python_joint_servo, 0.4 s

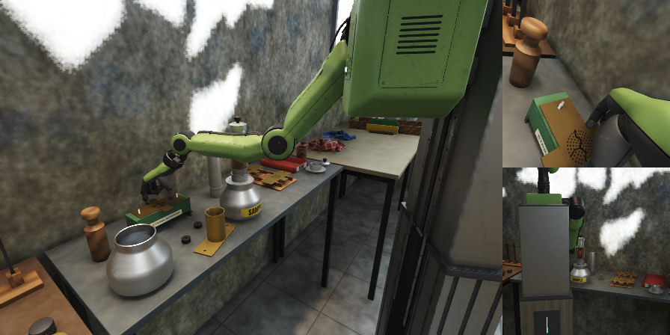R joints 33 -4 61 -57 -4, 666 -110 90, 0 1 -100, 100 10 0, 41, tips 15 8 124, 15 85 125, 6 44 75, -10 40 66. Torso joints 840. Base. Camera 203 574 480, 20 -92 -34, -98 -21 -2
arm.servo_j([0.575, -0.066, 1.068, -1.002, -0.075])
arm.gripper.move(0.041)
arm.move_thumb(0.015, 0.008, 0.124)
arm.move_index(0.015, 0.085, 0.125)
arm.move_middle(0.006, 0.044, 0.075)
arm.move_ring(-0.010, 0.040, 0.066)
torso.move(0.840)
base.move(0.000, 0.000, 0.000)

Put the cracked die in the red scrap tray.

arm.servo_j([0.577, -0.066, 1.056, -0.992, -0.075])
arm.gripper.move(0.028)
arm.move_thumb(0.015, 0.019, 0.124)
arm.move_index(0.015, 0.073, 0.125)
arm.move_middle(0.006, 0.044, 0.074)
arm.move_ring(-0.010, 0.041, 0.066)
